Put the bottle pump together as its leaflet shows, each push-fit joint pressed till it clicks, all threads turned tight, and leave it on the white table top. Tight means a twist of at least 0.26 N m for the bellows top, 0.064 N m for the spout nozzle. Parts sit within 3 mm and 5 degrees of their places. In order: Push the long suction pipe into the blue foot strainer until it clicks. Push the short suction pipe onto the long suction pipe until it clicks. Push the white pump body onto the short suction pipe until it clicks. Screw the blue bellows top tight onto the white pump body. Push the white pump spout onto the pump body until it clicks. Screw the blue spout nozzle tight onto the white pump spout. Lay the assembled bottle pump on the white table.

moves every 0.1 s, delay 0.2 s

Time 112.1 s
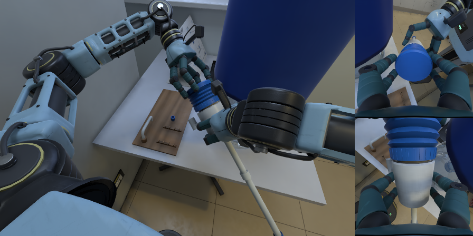C548 R525583319494578562588474541063t519460631i519539631m481538631r481461631e596538249 L512569338548557433441464428068t519542630i519458631m481457631r481543631e426555330 E535548

L500499498471465543500r500499500
L501499499469462546500
L501500499468461547500
L501499498468460548500e501491499
L500499498468460548500
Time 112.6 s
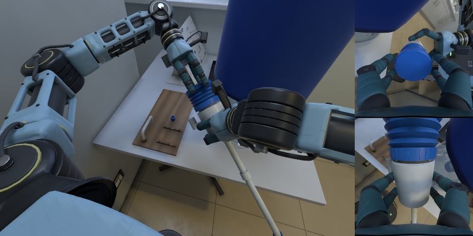C548 R525583319494578562588474540063t519460631i519539631m481538631r481461631e596538249 L512568338547556432496425434078t519547630i519453631m481453631r481547631e426553330 E535548

L500499498468461548500
L500499498468461548500
L500499499468461548500
L500499498468460548500e501491500
L500499498468460548500
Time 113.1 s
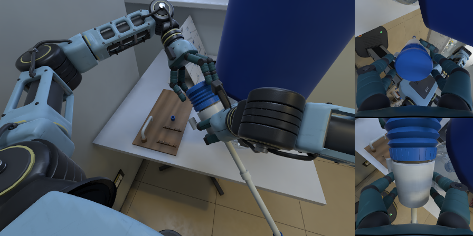C548 R525583319494578562588474540063t519460631i519539631m481538631r481461631e596538249 L512568338547557432570430490078t519547630i519453631m481453631r481547631e426550330 E535548

L500499498468460548500
L500499498467461547500
L501499499467461547500
L501499499467461548500
L501499499468461548500e501490499
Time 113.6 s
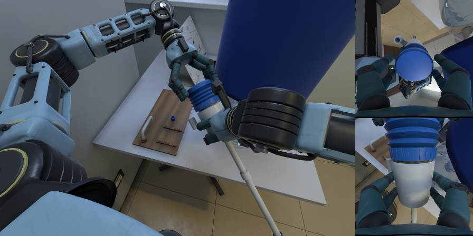C548 R525583319494578562588474540063t519460631i519539631m481538631r481461631e596538249 L512568338547556432584496554078t519547630i519453631m481453631r481547631e426547330 E535548

L500499498468461548500
L500500498468461548500
L500500498467460548500
L500500499467460548500
L500499499468461548500
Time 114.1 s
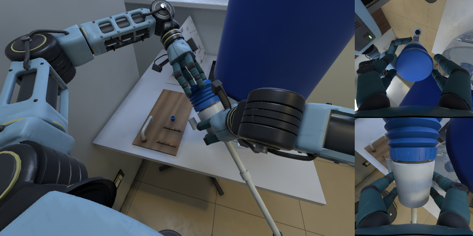C548 R525583319494578562588474540063t519460631i519539631m481538631r481461631e596539249 L512569338547556432525566571078t519547630i519453631m481453631r481547631e426544329 E535548

L500499498468461548500e502490499
L500499498468461548500
L500499498469463545500
L500499499473467540500
L500499499479475530500
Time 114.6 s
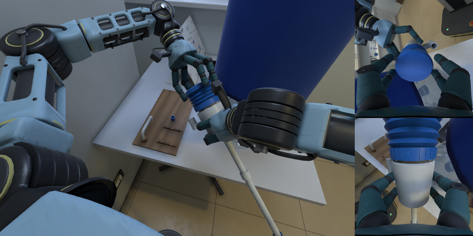C548 R525583319494578562588474540063t519460631i519539631m481538631r481461631e596538249 L512569338547556432444579526078t519547630i519453631m481453631r481547631e426541329 E535548

L500499499488485518500
hold
hold
hold
hold
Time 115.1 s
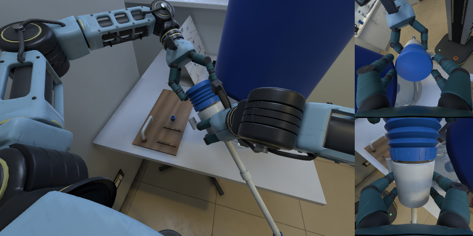C548 R525583319494578562588474540063t519460631i519539631m481538631r481461631e596538249 L512568339547556432416552484078t519547630i519453631m481453631r481547631e426539328 E535548

Lt499493500i500506500m500506500r500494500
hold
L500500498501500499500t500494500
L500500498501501499500t500494500i500506500m500505500r500495500
Lt500494500i500505500m500505500r500495500
L500499498501501499500t500499500i500505500m500505500r500495500
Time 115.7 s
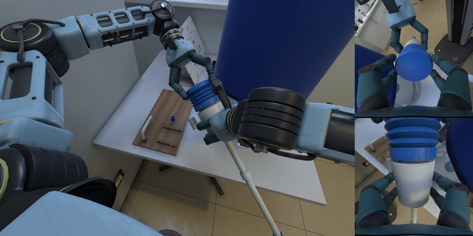C548 R525583319494578562588474540063t519460631i519539631m481538631r481461631e596538249 L512568339547556432416552484067t518541630i519458631m481458631r481542631e426539328 E535548

Lt500499500i500502500m500502500r500498500
L501499498502502497500t500485498i500523497m500523497r500478497
L501499498507509489500t500471494i500542488m500542488r500459488
L501499498514517479500t500462488i500554477m500553477r500447477
L501499498522526468500
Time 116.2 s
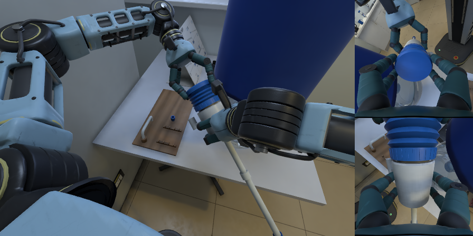C548 R525583319494578562588474540063t519460631i519539631m481538631r481461631e596538249 L512568339548556432417553486061t519538630i519461631m481461631r481539631e425539328 E535548

L500499498527533460500t499464488m500552477e502505502
L500499498530537456500
L500499498532539453500
L501499498533539452500
L500499498533539452500
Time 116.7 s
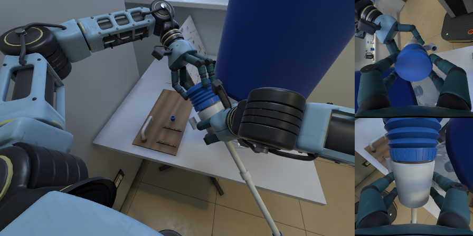C548 R525583319494578562588474540063t519460631i519539631m481538631r481461631e596538249 L512569338547556432448580529058t519536630i519462631m481462631r481537631e426541329 E535548

L500499497533540452500
L500499497533540452500
L500499497533540452500e501505501
L501500498532540452500
L500500498532540453500
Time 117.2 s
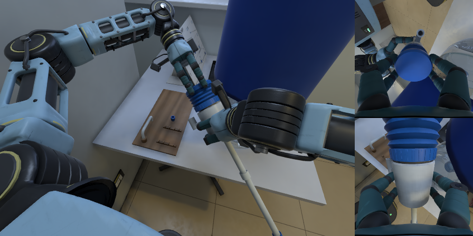C548 R525583319494578562588474540063t519460631i519539631m481538631r481461631e596538249 L512569338547556432529563572058t519536630i519462631m481462631r481537631e426545329 E535548

L500500498532540453500
Rt499536492i501447476m501448476r501553478 L500500498533540452500
L500499497533540452500
L500499497533540452500
L500499498532540452500e502506501
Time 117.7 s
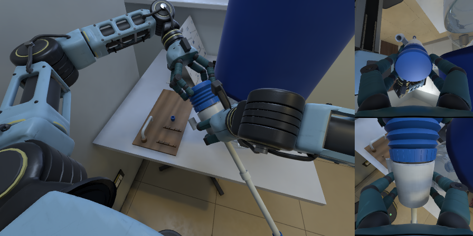C548 R525583319494578562588474540063t519460631i519539631m481538631r481461631e596538249 L512569338547557432585492551058t519536630i519462631m481462631r481537631e426548330 E535548

L500500498532540452500
L500500498533540452500
L500500498533539452500
L500500498533539452500
L500500498533539453500
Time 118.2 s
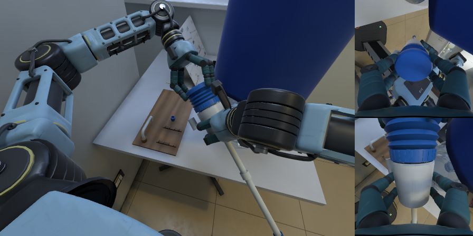C548 R525583319494578562588474540063t518459631i519539631m481538631r481461631e596538249 L512569338547557432567427486058t519536630i519462631m481462631r481537631e426550330 E535548

L500500498533540453500e502506501
L501500498533540453500
L501500498532539453500
L501499498529536457500
L500499498525530464500
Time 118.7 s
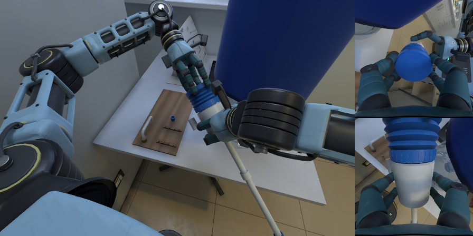C548 R525583319494578562588474540063t518459631i519539631m481538631r481461631e596538249 L512569338548557433491427432058t519536630i519462631m481462631r481537631e426553330 E535548

L500499498517520476500
L500500498509511487500
hold
hold
L501499499
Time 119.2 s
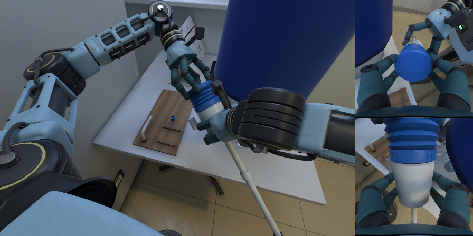C548 R525583319494578562588474540063t518459631i519539631m481538631r481461631e596538249 L512569338548556433439466428058t519536630i519462631m481462631r481537631e426556330 E535548

hold
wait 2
Lt499481496i501530493m501529493r501471493
L500499498500499501500t500499500i500499500m500499500r500500501
L500499498499499502500t500502500i500498500m500498500r500502500
L500499498498497503500t500504500i500496500m500496500r500504500
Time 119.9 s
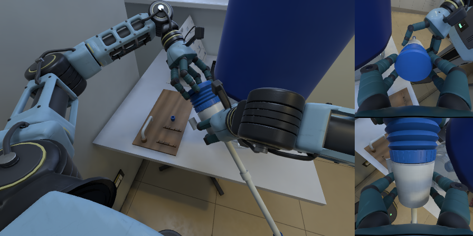C548 R525583319494578562588475540063t518460631i519539631m481538631r481461631e596538249 L512569338548556433438468429059t519537630i519461631m481461631r481537631e427556330 E535548

L500499499493491511500t500509500i500492500m500492500r500508499
L500499499486483520500t500509501i500491500m500492500r500509500
L500499498478474532500t499506501i500496500m500496500r500506500e500492501
L500499498473467540500t499501500r500502500
L500499498470463545500m500501500
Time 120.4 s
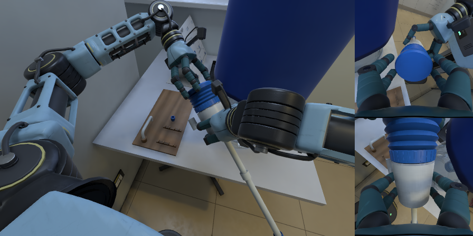C548 R525583319494578562588474540063t518459631i519539631m481538631r481461631e596538249 L512569338548556433452453426078t519547631i519452631m481453631r481546631e427556330 E535548

L500499498468461547500t500499500i500501500
L500499498468460548500
L500499499467460548500
L500499499467460548500
L500499498467460548500e501491500
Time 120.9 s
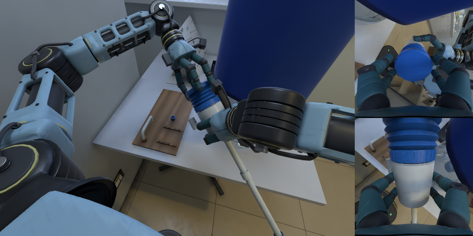C548 R525583319494578562588474540063t518459631i519539631m481538631r481461631e596538249 L512569338547557433529418451077t519547631i519453631m481453631r481547631e426552330 E535548

L501499498468461548500
L501499498468461548500
L501499498468460548500
L500500499468461547500
L500499499471464543500
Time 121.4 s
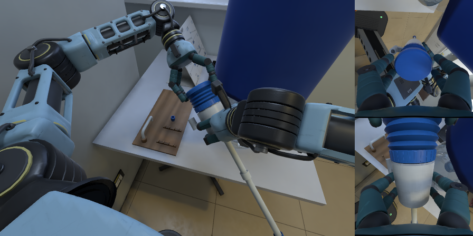C548 R525583319494578562588474540063t518459631i519539631m481538631r481461631e596538249 L512569338547557432585451518077t519547631i519453631m481453631r481547631e426549330 E535548

L500499499475470537500
L500499498483480525500
hold
hold
hold
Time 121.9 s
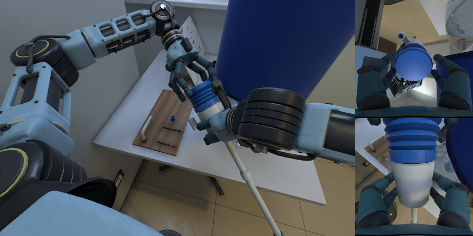C548 R525583319494578562588474540063t518459631i519539631m481538631r481461631e596538249 L512569338547556432578510561077t519547631i519453631m481453631r481547631e426548330 E535548

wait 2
Lt500495500i500505500m500505500r500495500
L500499498501501499500
Lt500495500i500505500m500505500r500495500
L500499498501501499500t500495500i500505500m500505500r500495500
Lt500495500i500505500m500505500r500495500
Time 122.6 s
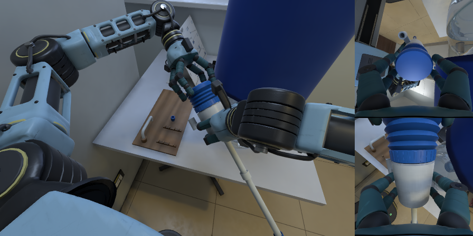C548 R525583319494578562588474540063t518459631i519539631m481538631r481461631e596538249 L512569338546556432577512562070t519542631i519457631m481457631r481543631e426547330 E535548

L500499499501501499500t500500501i500505500m500505500r500495500
Lt500501500i500501500m500501500r500495500e501497500
L501499499502502497500t500492499i500511499m500511499r500489499
L501500498507508490500t500476495i500532493m500532493r500468493
L501500498514516480500t500465490i500550481m500549481r500451481
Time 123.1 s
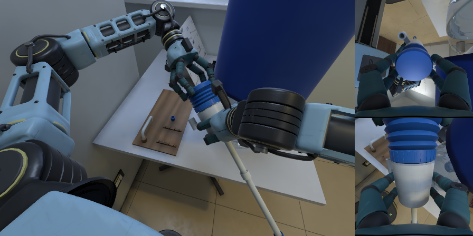C548 R525583319494578562588474540063t518459631i519539631m481538631r481461631e596539249 L512569338546556432578511562065t519541631i519459631m481460631r481540631e426547330 E535548

L500500498521525469500t500463489i500553477m500553477r500448477
L500499498527532461500i500553477
L500500498530536457500t499465489m500553476r500450477
L500499498531538454500
L500500498532538454500e502504501
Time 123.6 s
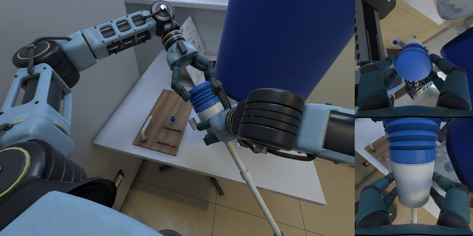C548 R525584319494578562588474540063t518459631i519539631m481538631r481461631e596539249 L512569338547556432589469535059t519537630i519461631m481462631r481536631e426548330 E535548

L500500498532538453500
L500500498532538453500
L500499498532538453500
L500499499532538453500
L501500499532539453500
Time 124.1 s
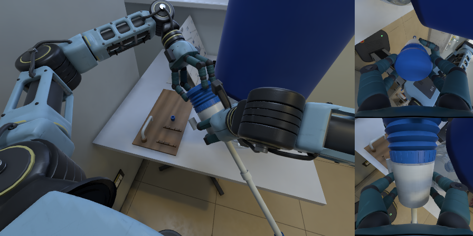C548 R525583319494578562588474540063t518459631i519539631m481538631r481461631e596538249 L512569338547557432551420469059t519537630i519461631m481462631r481536631e426550330 E535548

L501500498532539453500
Rt501536491i499448475m499448475r499552477 L501500498531538454500
Ri499448475m499448475r499552477 L501499498528534458500e502504501
Ri499448475m499448475r499553477 L501499498524529465500
Ri499448476m499449475r499553477 L500499498516520476500
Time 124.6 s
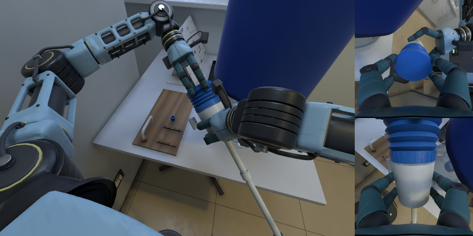C548 R525583319495578562588475540063t519459631i519539631m481538631r481460631e596538249 L512569338548557433473437427059t519537630i519461631m481462631r481536631e426554330 E535548

Ri499448477m499449476r499553477
hold
hold
hold
L501499498
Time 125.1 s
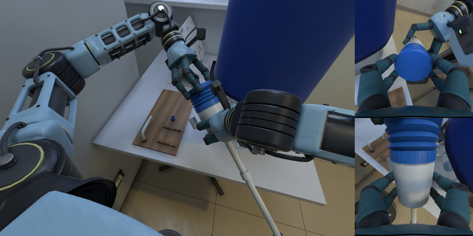C548 R525583319497578563588473539063t519459631i519539631m481538631r481460631e595538249 L512569338548556433445460427059t520537630i519461631m481462631r481536631e426555330 E535548

Lt499482497i500530493m500529493r500472493
L501499498500501500500t500499500i500499500m500501500r500499500
L500499499500500500500t500502500i500498500m500498500r500502500
L500499499500500500500t500504500i500496500m500496500r500504500
Lt500510500i500492500m500491500r500509500
Lt499510500i500492500m500491500r500510500
L498497501t499506501i500496500m500495500r500507500
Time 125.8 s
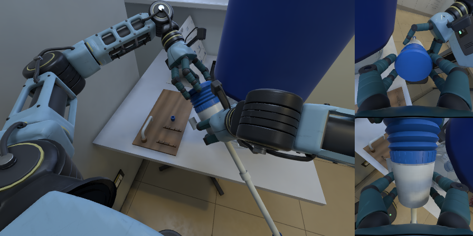C548 R525583319495578562588474540063t519459631i519539631m481538631r481460631e595538249 L512569338548556433445459427067t520540630i519458631m481458631r481540631e426555330 E535548

L496494505t499501501m500499500r500502500
L492489510i500501500m500501500
L488485515
L488485516
L490487512
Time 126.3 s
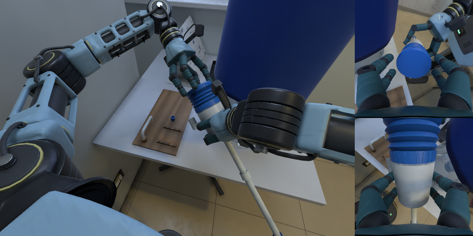C548 R525583319494578562588474540063t519459631i519539631m481538631r481460631e596538249 L511567340548556432445459427079t519548631i519452631m481452631r481548631e427555330 E535548

L494491507
hold
hold
L500499499
hold
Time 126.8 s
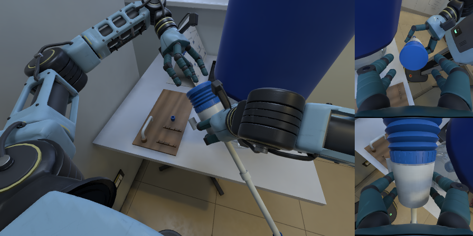C548 R525583319494578562588474540063t519459631i519539631m481538631r481460631e596538249 L507563345548556432445459427079t519547631i519452631m481452631r481547631e428553331 E535548

hold
L490501511500497508500t500489500i500512500m500512500r500488500
L479503524501493516500
L466505540502487526500t500489500i500512500m500512500r500488500
L458507550503483532500t500489500i500512500m500512500r500488500e517475505
L453510554504479537500t500488500i500512500m500512500r500488500e518462502
L451513553506475540500t500488500i500512500m500512500r500488500e519457501
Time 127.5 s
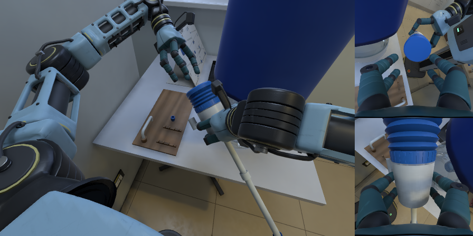C548 R525583319494578562588474540063t519459631i519539631m481538631r481460631e596538249 L502565352544563435455453424058t519537631i519463631m481463631r481537631e430552331 E535548

L450517547509470543500t500496499i500506499m500506499r500494499e512463497
L451521539513466544500t500485495i500522493m500522493r500477493
L456528525516462544500t500495499i500506499m500506499r500494499
L463535511519460542500t500485495i500521492m500521492r500479492
L471542496521459539500t500504502i500494503m500494503r500507503
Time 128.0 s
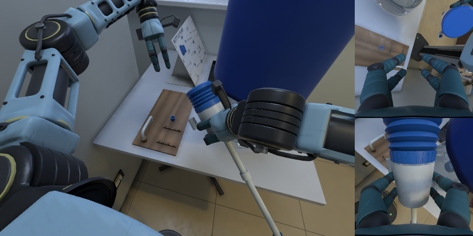C548 R525583319494578562588474540063t519459631i519539631m481538631r481460631e596538248 L483572372523585452512449415027t519522630i519479630m481479630r481521630e435539331 E535548

L479546483524458535500
L488549467526459530500
L496552454528460526500
L502553447527464521500
L504552448525469516500e491508496
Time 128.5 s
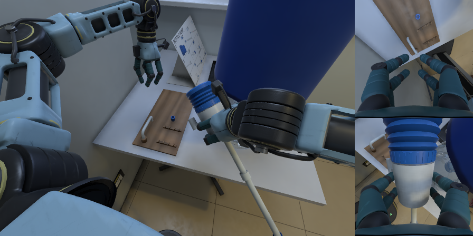C548 R525583319494578562588474540063t519459631i519539631m481538631r481460631e596538248 L471589372491598483574495433021t519520630i519482630m481482630r481518631e422539326 E535548

L504542461518478510500
L502530476511487506500
L501518488
L500509494502497501500
L500503497
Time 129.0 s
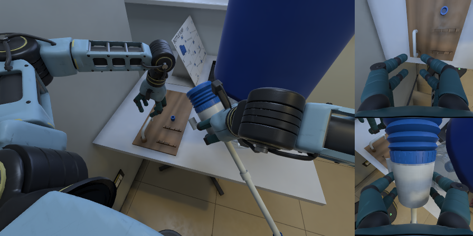C548 R525583319494578562588474540063t519459631i519539631m481538631r481460631e596538249 L471608356471596506591529470024t519520631i519480631m481480631r481520631e417543324 E535548

hold
hold
hold
L497511500
L493524500
L488537501
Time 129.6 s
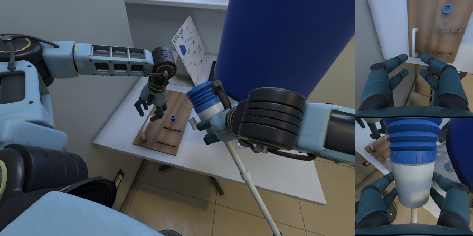C548 R525583319494578562588474540063t519459631i519539631m481538631r481460631e596538249 L471610355470595507591531473024t519520631i519480631m481480631r481520631e417543325 E535548

L485544501499500500500e495516499
L485544501e495517499
L487539501500499499500e496514499
L490531500e499511500
L493523500e499508500
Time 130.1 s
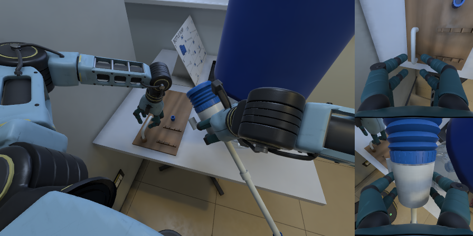C548 R525583319494578562588474540063t519459631i519539631m481538631r481460631e596538249 L467624356470595506591531473024t519520631i519480631m481480631r481520631e416548325 E535548

L495515499e499507500
Le499506500
hold
L500500499
hold
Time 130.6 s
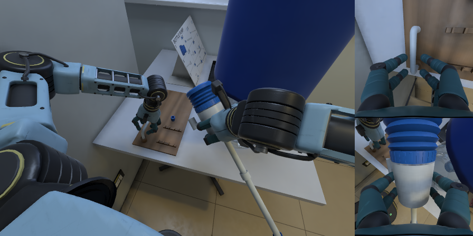C548 R525583319494578562588474540063t519459631i519539631m481538631r481460631e596538249 L464633356470595506592530474024t519520631i519480631m481480631r481520631e416552324 E535548

hold
hold
L500499499t500496500i500505500m500505500r500495500
L500499500500501500500
Lt500496500i500505500m500505500r500495500
Lt500496500i500505500m500505500r500495500
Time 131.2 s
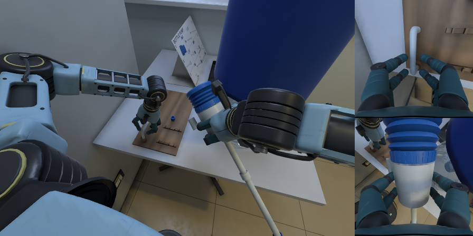C548 R525584319494578562588474540063t519459631i519539631m481538631r481460631e596539249 L464634356471595506592530474021t519519631i519482631m481482631r481519631e415552324 E535548

L500499499t500496500i500505500m500505500r500495500
Lt500496500i500505500m500505500r500495500
Lt500496500i500505500m500500499r500495500
Lt500497499i500506498m500507498r500494498
Lt500490495i500518491m500519491r500482491
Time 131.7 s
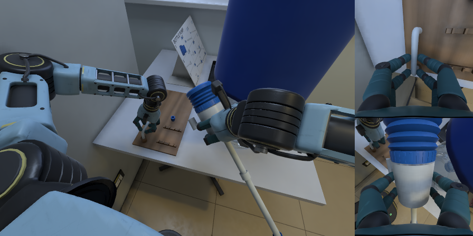C548 R525584319494578562588474540063t519459631i519539631m481538631r481460631e596539249 L464634356471595506591530473009t519513631i519488631m481487632r481513632e415552324 E535548

L500498498t500483490i500528483m500530483r500473483
L500492498t500481490i500529481m500531481r500471481
L500484498t500482491i500528482
L501475498500499500500m500530482r500472483
R500501498501500499500 L505468498499497499500i500528483
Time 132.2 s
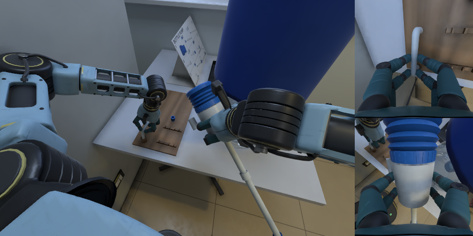C548 R525584319494578562588474540063t519459631i519539631m481538631r481460631e596539249 L464633356471595506591530473005t519511630i519490630m481488631r481510631e415552324 E535548

R500513496504502495500 L518464495494490496500
R500529496508504490500 L533462491488482492500
R503547500511505486500 L546462489482474490500
R507558508513506485500 L553463488477468489500
R511563518511505486500 L553465489473464489500
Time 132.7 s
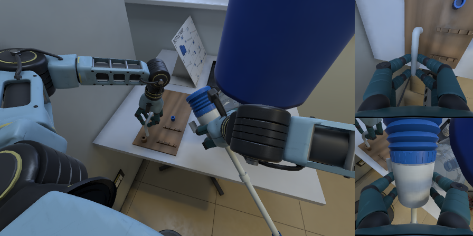C548 R526589319501575566587467537063t519459631i519539631m481538631r481460631e595539250 L470620355476597496596523482005t519511630i519490630m481488631r481510631e415550324 E535548

R514561524509504489500 L549468491470462490500
R513549523506502492500 L539473495467461492500e529499512
R510535518 L529478499465461495500e524505509
R507520511502501498500 L516485504462463498500e524512509
R504510505 L506491508461465500500e522519508
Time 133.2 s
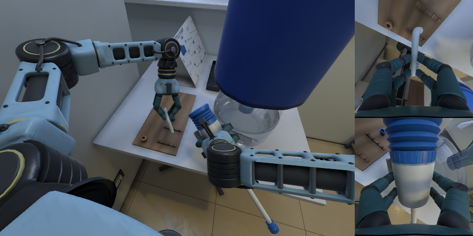C548 R530611327516565574582449526063t519459631i519539631m481538631r481460631e587548257 L489607350501588453596512525005t519511630i519490630m481488631r481510631e427548330 E535548

L498498511461468502500e523524507
L494504511463472503500e525527507
L501510503472480503500
L510514495482488502500
L515513490
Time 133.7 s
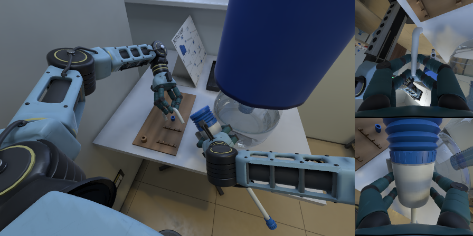C548 R531615329517564575582448525063t519459631i519539631m481538631r481460631e586551258 L492604353529554421578535553005t519511630i519490630m481488631r481510631e436554333 E535548

L515510489
L510506492
hold
L502501497
hold
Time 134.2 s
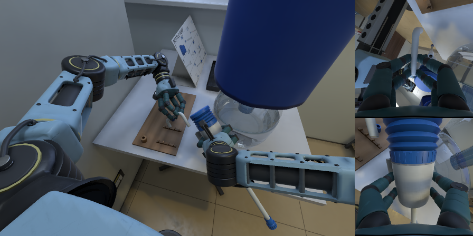C548 R531615329517564575582448525063t519459631i519539631m481538631r481460631e586551258 L496609351534546418573542554005t519511630i519490630m481488631r481510631e440559334 E535548

hold
hold
L503504500500498500500t500480489i500532478m500535476r500467477
L506509502501496500500t500473484i500540468m500542466r500460467
L509513503501494500500t500472483i500541466m500543464r500459465
L510515504502493500500i500541465
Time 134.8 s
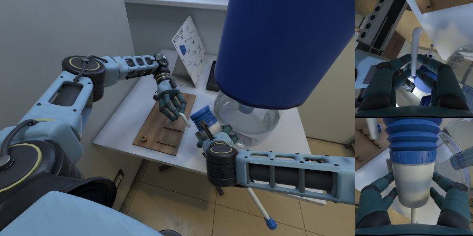C548 R531615329517564575582448525063t519459631i519539631m481538631r481460631e586551258 L497609351535546418573542554005t519511629i519490630m481488631r481510631e440559334 E535548

L509515504502493499500r500459465
L508513504501494499500
L506510503501495499500
L505507501501496500500
L504505499
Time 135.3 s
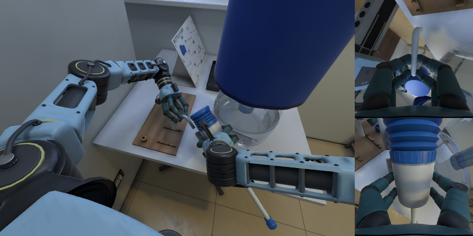C548 R531615329517564575582448525063t519459631i519539631m481538631r481460631e586551258 L501615353542547422569541561004t519511629i519490630m481489630r481510630e442562334 E535548

L503503497
L503503495
L504503494
L505503493
L505504493
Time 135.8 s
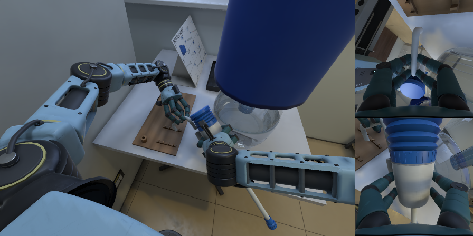C548 R531615329517564575582448525063t519459631i519539631m481538631r481460631e586551258 L502618353544547424566540563004t519511629i519490630m481489630r481510630e442563333 E535548

L505504493
L505504493
L504503494
hold
hold
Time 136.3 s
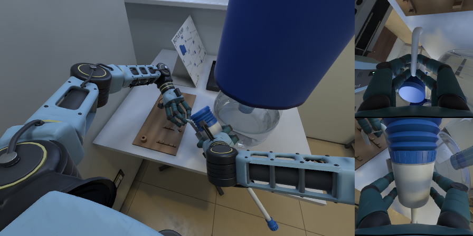C548 R532615329518564575582448525063t519459631i519539631m481538631r481460631e586551258 L504620352544547424566540563004t519511629i519490630m481489630r481510630e442564333 E535548

L502500496
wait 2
L499497499
L496494503
L493490505
L491488505
